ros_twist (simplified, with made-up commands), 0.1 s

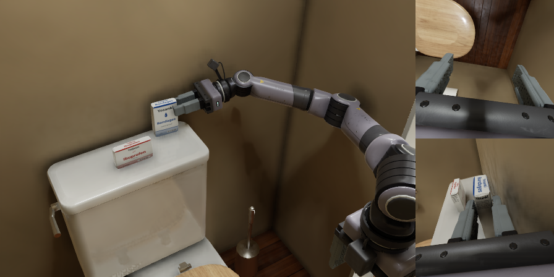R 352 -767 80, 98 -13 -13, -13 -99 -1, 26. L 401 -43 246, 0 0 -100, 0 100 0, 94. Camera 774 152 835, -37 -66 -65, -87 49 0

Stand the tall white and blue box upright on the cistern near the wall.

right_twist: {linear: {x: 0.000, y: 0.000, z: 0.000}, angular: {x: 0.00, y: 0.00, z: 0.00}}
right_gripper: {position: 0.040}
left_twist: {linear: {x: 0.000, y: 0.000, z: 0.000}, angular: {x: 0.00, y: 0.00, z: 0.00}}
left_gripper: {position: 0.094}
